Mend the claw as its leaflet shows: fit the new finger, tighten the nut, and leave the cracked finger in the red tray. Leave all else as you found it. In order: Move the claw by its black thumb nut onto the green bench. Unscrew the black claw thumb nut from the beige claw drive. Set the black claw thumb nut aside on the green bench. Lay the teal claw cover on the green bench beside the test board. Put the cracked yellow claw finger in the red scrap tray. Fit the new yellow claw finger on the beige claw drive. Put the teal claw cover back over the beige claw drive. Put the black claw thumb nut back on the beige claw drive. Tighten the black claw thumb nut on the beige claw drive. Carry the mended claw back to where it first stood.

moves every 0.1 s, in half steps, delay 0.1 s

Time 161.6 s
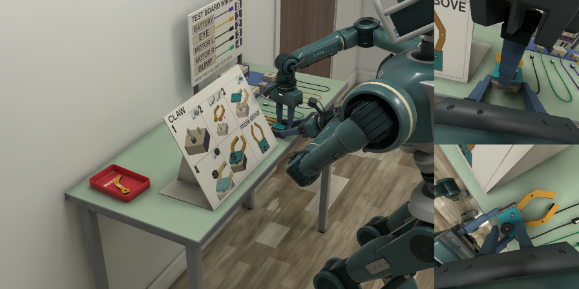C530 R548734694500600500417500555035e617664719 L548739694420539545548500587063e552724606

R500500500501388502500
R500500500500388500500
R500500500500394500500
R500500500500432500500
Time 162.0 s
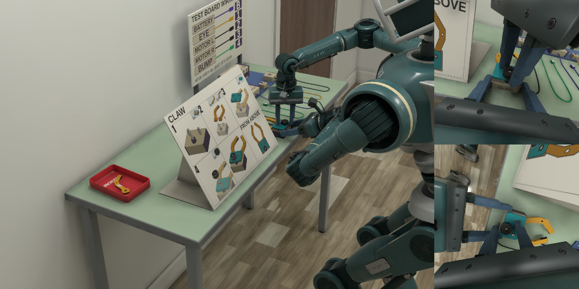C530 R548734694500600500401500487035e617665719 L548739694420539545548500588063e552724606

R500500500500474500500
R500500500500496500500
hold
R500500500500500500465
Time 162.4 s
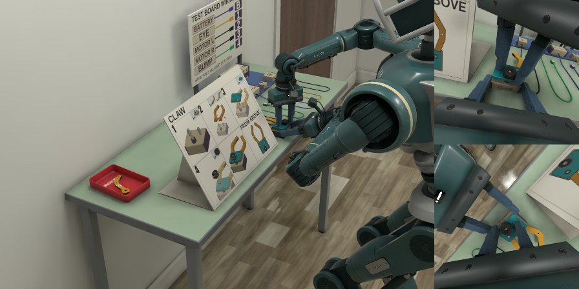C530 R548734694500600500409500458035e617666719 L548739694420539545548500587063e552724606

hold
hold
hold
R500500500500508500500
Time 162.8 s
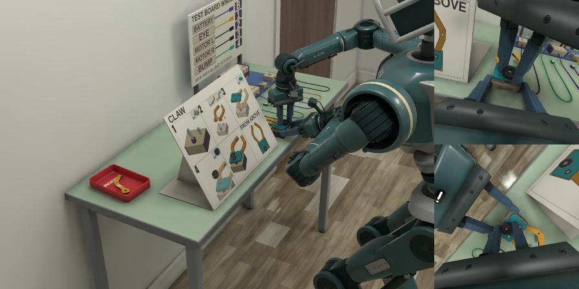C530 R548734694500600500409500458024e617666719 L548739694420539544548500588063e552724606

R500500500500542500500e499490498
R500500500500580500500
R500500500500602500500
R500500500500606500500
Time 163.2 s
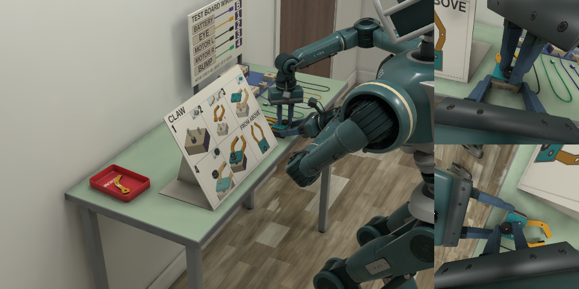C530 R548734694500600500400500495024e617664719 L548739694420539545548500587063e552725607

R499500498500604500500
R499500498500604500500
R499500498500606500500
R500498500499606498500
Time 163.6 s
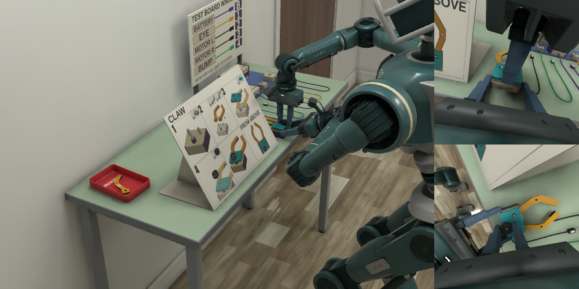C530 R548734694500600500425500566024e617664719 L548739694420539545548500588063e552725606

R500498500499604498500
R500498500499604498500e499490498
R500500500500606500500
R500500500499606498500
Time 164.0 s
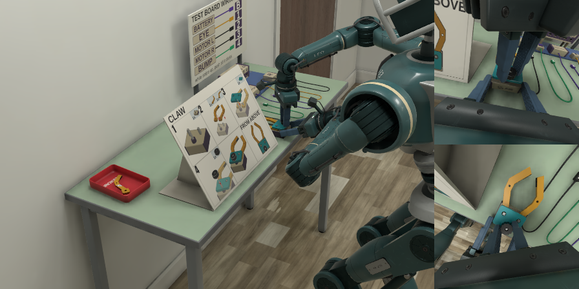C530 R548734694500600500491500600024e617663719 L548739694420540544548500588063e552725607

R499498498499606498500
R499498498499604498500
R499498498500604500500
R500498500500606500500
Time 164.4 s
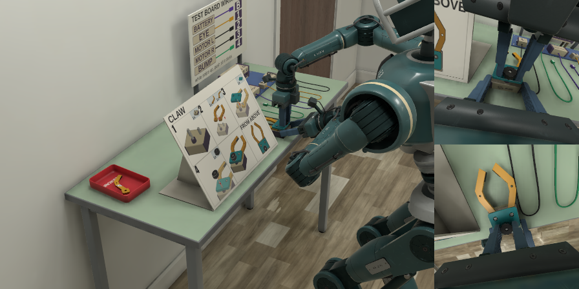C530 R548734694500600500569500573024e617662719 L548739694420539545549500587063e552724606

R500498500500606500500e498486497
R500498500499606498500
R499498498499608498500
R499498498500608500500
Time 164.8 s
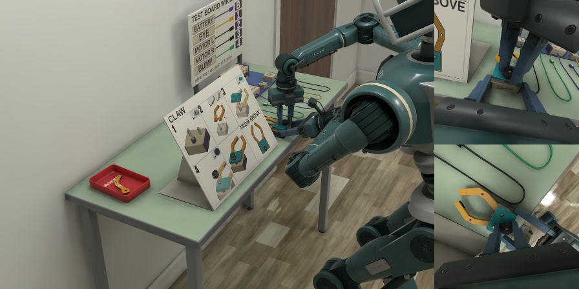C530 R548734694501600500600499506025e616660718 L548739694420539546550500587063e551725606

R499498498500608500500
R500498500500602500500
R498500501500566500500
hold
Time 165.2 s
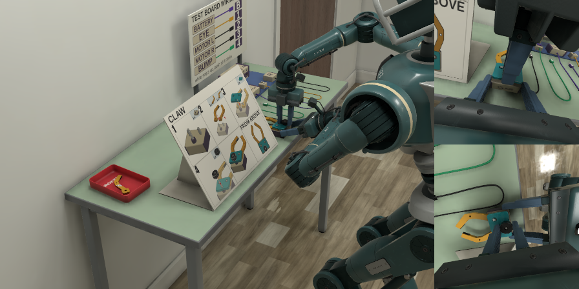C530 R548734694500600500583500444025e616659718 L548739694420539546550500587063e551725606

hold
R501500502
L499500498500498500517
hold
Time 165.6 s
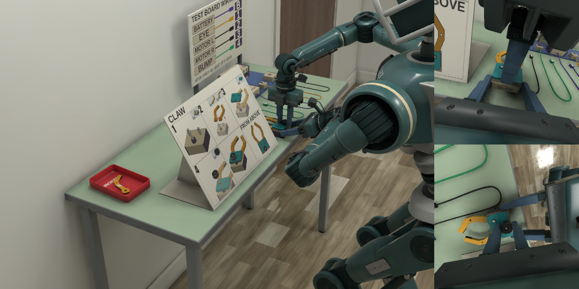C530 R548734694500600500582500443025e616659718 L548739694420539545549500587065e551725606

L500500500
hold
L502500499
L511492494
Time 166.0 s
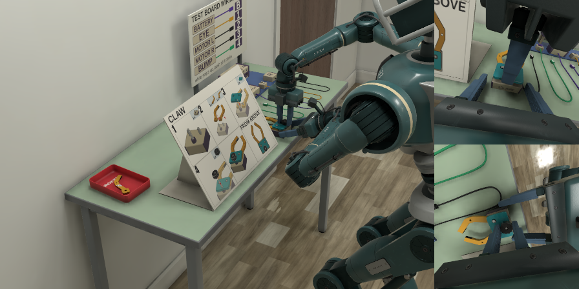C530 R548734694500600500582500442025e616659718 L548739694420539545549500587080e552725606

R500498500 L521482488
R500488500 L540468479
R500474500 L549454472498502501500
R501458502 L535434467497512500500
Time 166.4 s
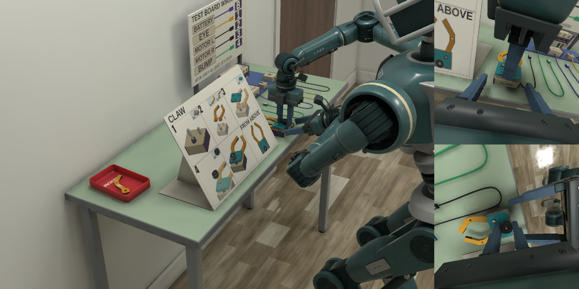C530 R548733694500600500582500442025e616659718 L553734691420540545549500587080e553725607

R505448506500502500500 L510418467495522497500
R513448523 L484408470493528495500
R525458542500504500500 L469402471492534493500
R535472561500506500500 L463400473491536495500
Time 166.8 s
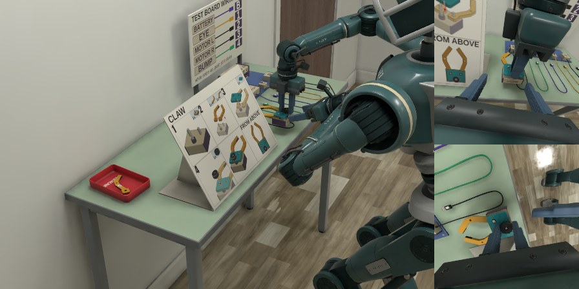C530 R550723697500600500581500442025e619654719 L555717684429543556563502578080e546722605

R541484572500506500500 L463400473491536495500
R545490577500506500500 L465400472492536493500
R546492578500506500500 L464400470492536493500
R546492575500506500500 L465400469492538493500
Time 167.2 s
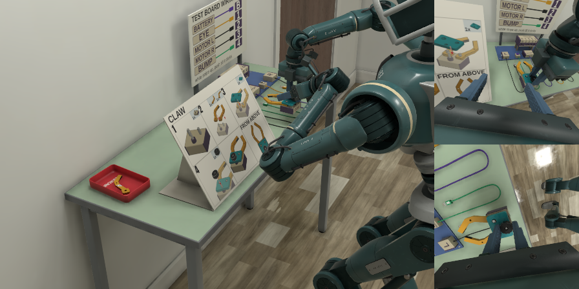C530 R559719712500600500578500438025e630652725 L547696678449550569581503558080e533714598

R546492575502506499500e550494519 L465402469491538495500e445434469
R542492574502506499500e547494514 L467402467491538495500e437410455
R539492569500506500500e543498512 L467402467492536493500e434392438
R531494552500504500500 L470406468494534492500e450402443
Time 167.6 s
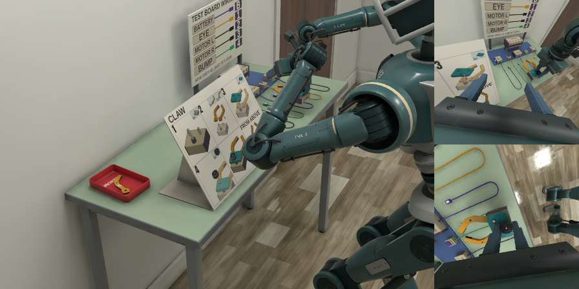C530 R568718728500600500576500435025e641652730 L540675671471557577594503534080e520699591

R520496532 L474414470492532493500
R510498515 L481436479493524495500
L487462487496516495500
R500498500 L493484495
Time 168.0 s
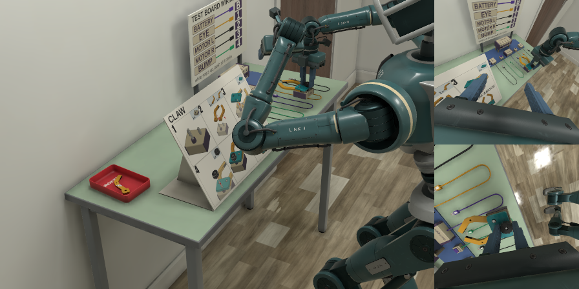C530 R572717734500600500575500434025e646652731 L535659666488561578599501514080e513683583

L498494497500502500500
hold
hold
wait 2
L501502502
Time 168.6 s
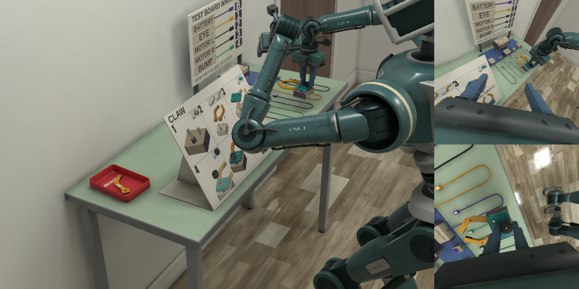C530 R572717734500600500575500434025e646652731 L534658665490562578599500512080e513682583

hold
L500502500
hold
hold
hold
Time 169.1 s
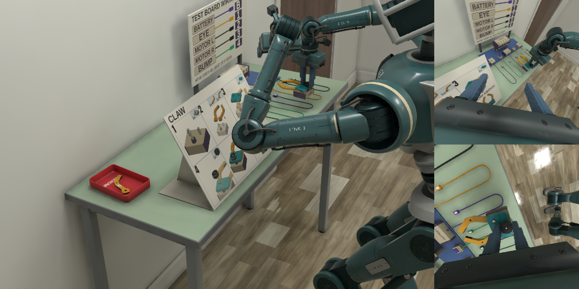C530 R572717734500600500575500434025e646652731 L534658665490562578599500512080e513682583

Re500488497
Re498476494
Re493466491
Re491464489
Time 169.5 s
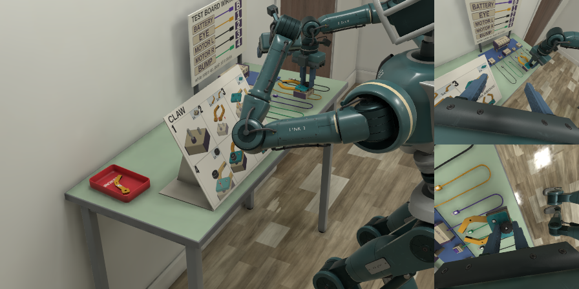C530 R572717734500600500575500434025e646650730 L534658665490562578599500512080e513682583

Re493464488
hold
hold
hold
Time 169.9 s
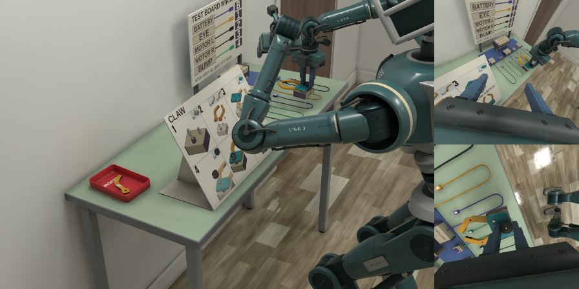C530 R572717734500600500575500434025e644643728 L534658665490562578599500512080e513682583

B501501501
B508506504
B518513510
B530520517
B539527523
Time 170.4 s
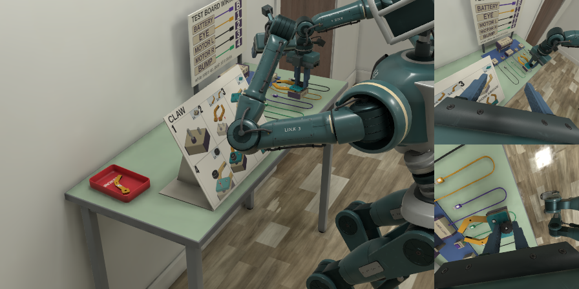C530 R564717733500600500576500435025e639643729 L528658664489561578599500514080e509682582

B545532527
B548535528
B549534528
B546532527
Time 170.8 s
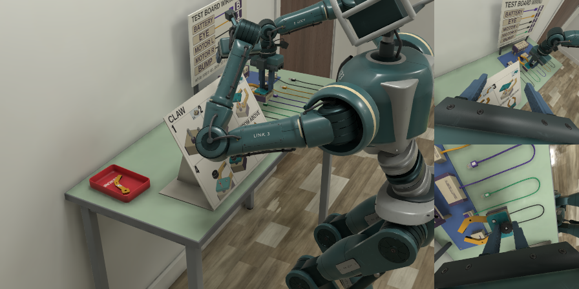C530 R530717729500600500581500441025e608643731 L500658657483562577598500522080e489682574

B540528524
B531523519
B521515512
B510507506
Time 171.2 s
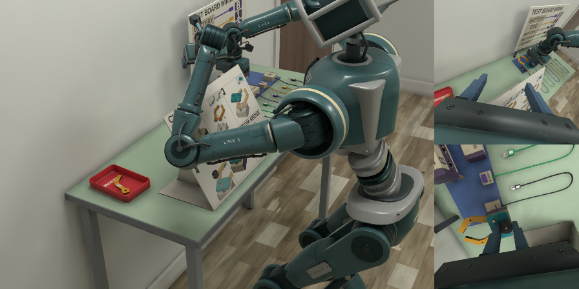C530 R503717724501600500584499447025e578643730 L477658650478562576596500528080e470682566

L505498502 B504504509
B505509522
B509518539
B513526554
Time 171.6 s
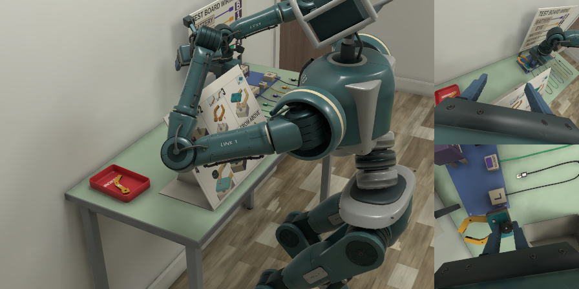C530 R494717719500600500587500450025e569644729 L472658644474562574595501532080e467682561

B516531564
B516532568
B515531565
B513526555
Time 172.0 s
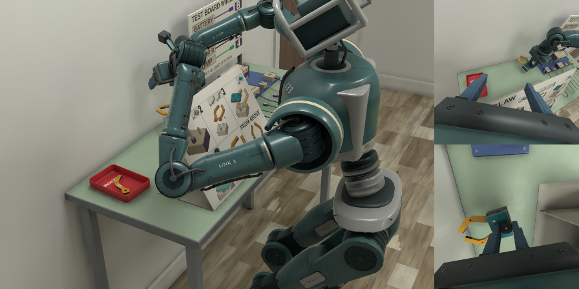C530 R463717692501600500595499467025e536643717 L455658614461562569587500549080e466682534

B511519541
B506511524
hold
hold
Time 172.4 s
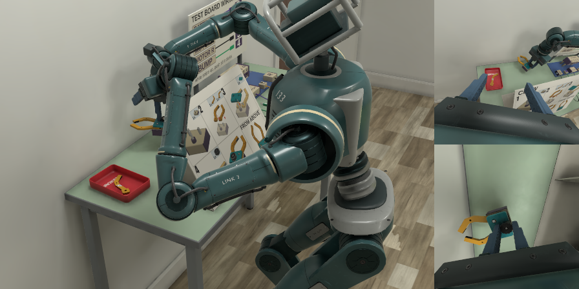C530 R447717674501600500597499478025e514643704 L448658596454561564581500558080e468682514

hold
hold
hold
hold
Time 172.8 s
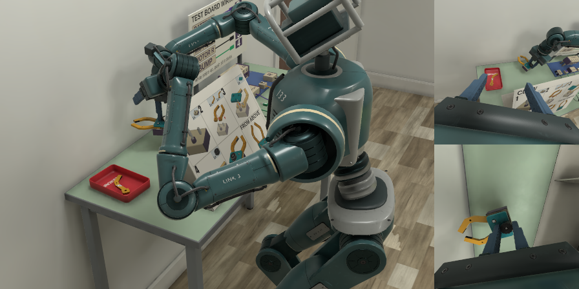C530 R448717675500600500597500477025e515644705 L448658597454562564582500558080e468682514

hold
R495506493500504500500
R489516484500508500500
R479528473500512500500
R474536468500516500500
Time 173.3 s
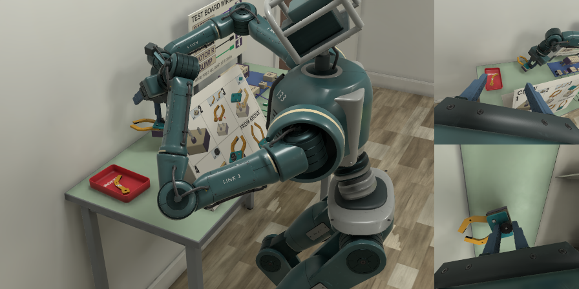C530 R447719673500600500597500475025e513644703 L448658597454562564581500558080e468682514

R472540464498518502500
R474540466498518502500
R482536475500514500500
R489530486500508500500
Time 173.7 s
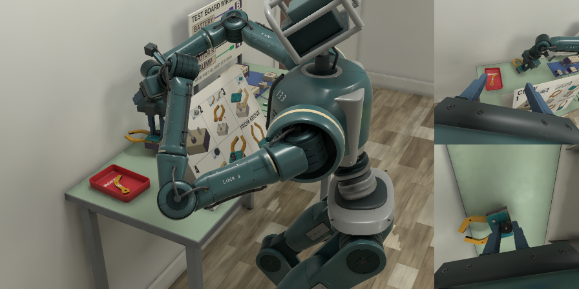C530 R442727666500600499593500463025e506648697 L448658597454562564581500558080e468682514

R495526495
R498522498
R500516500
R500510500
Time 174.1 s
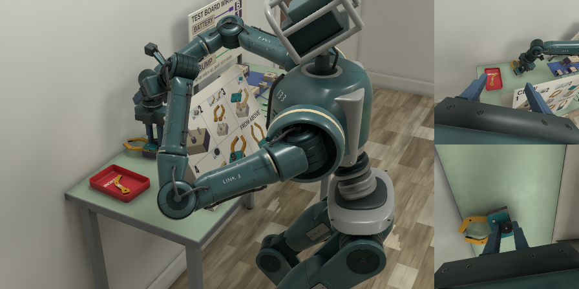C530 R440733664500600499591500460025e504652695 L448658597454562564581500558080e468682514

R500504500
hold
hold
R502504500500500500520
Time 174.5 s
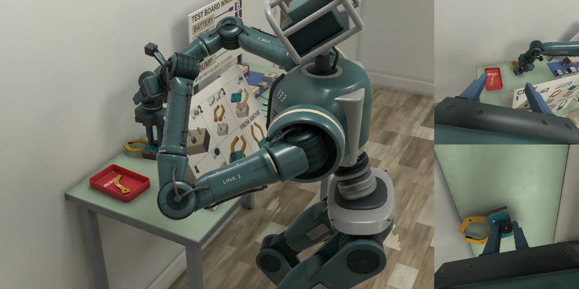C530 R440734664500600500592500460025e503652695 L448658597454561564582500558080e468682514

hold
hold
R500500500
hold
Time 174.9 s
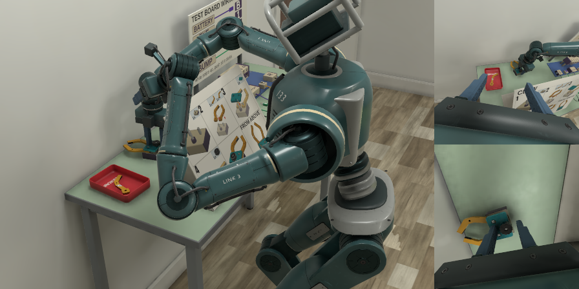C530 R440734664500600500592500460045e503652695 L448658597454562564581500558080e468682514

hold
R500494500
R500484500
R500466500
R500448500
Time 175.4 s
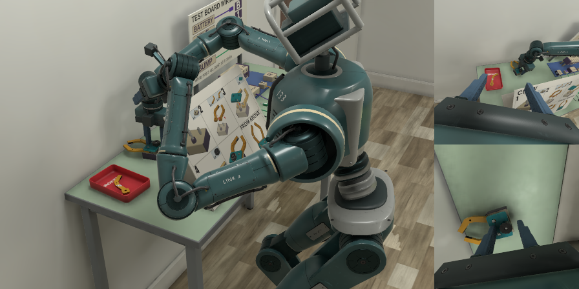C530 R440732664500600500591500460045e504651695 L448658597454562564581500558080e468682514

R503432504
R507420507
R512414512
R517408515
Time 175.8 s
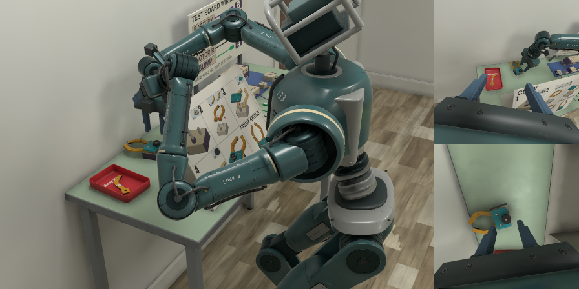C530 R441720665499600500591500460045e507645697 L448658597454561564582500558080e468682514

R517408517
R517414517
R514432512e521468505
R510456509e514476500
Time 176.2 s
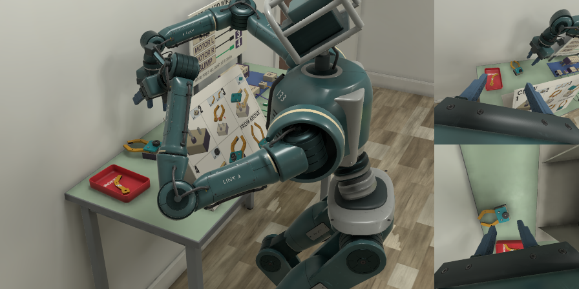C530 R444701668499600500592500460045e513637700 L448658597454561564582500558080e468682514

R505478505
R502492502
hold
hold
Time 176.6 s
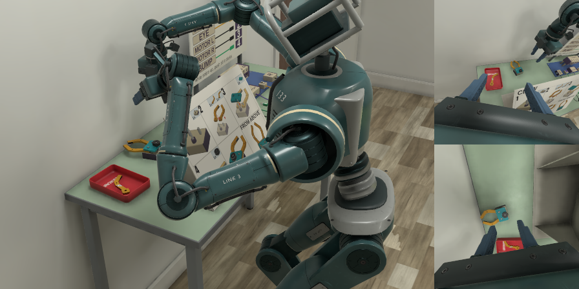C530 R446694670500600500591500460045e515634700 L448658597454562564581500558080e468682514

hold
hold
hold
R500500502
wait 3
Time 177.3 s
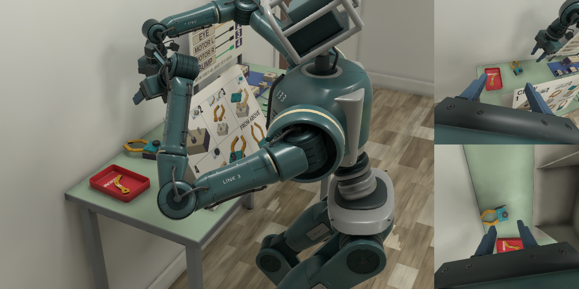C530 R446694670500600500592500460045e515634700 L448658597454562564581500558080e468682514

hold
hold
hold
hold
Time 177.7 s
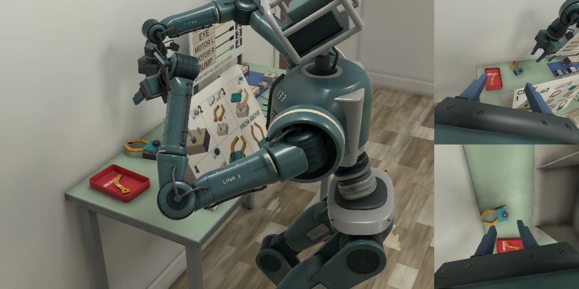C530 R446694670500600500591500460045e515634700 L448658597454562564582500558080e468682514

hold
hold
hold
hold
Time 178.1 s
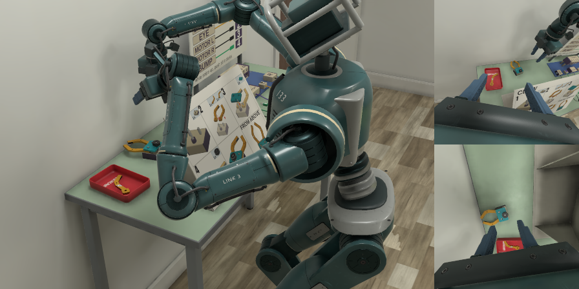C530 R446694670500600500591500460045e515634700 L448658597454562564581500558080e468682514

done
